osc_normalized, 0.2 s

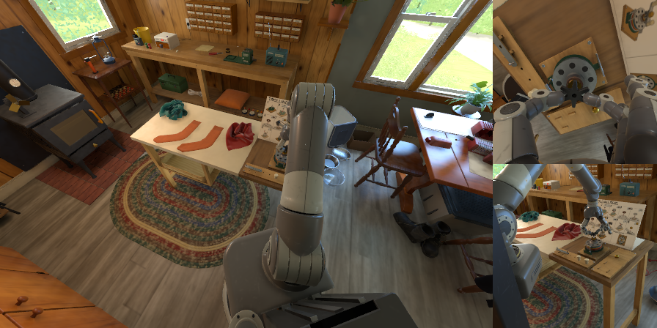R 641 -284 126, 0 0 -100, 41 -91 0, 30, tips 0 -30 158, 30 97 176, 0 24 161, -30 98 175. Base. Camera 12 137 895, 59 -16 -79, -26 -97 0

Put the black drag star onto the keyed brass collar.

[-0.001, -0.001, -0.059, 0.000, 0.000, 0.000, 0.79, 0.000, 0.000, 0.000, 0.000, 0.000, 0.000, 0.000, 0.000, 0.000, 0.000, 0.000, 0.000, 0.000, 0.000, 0.000]
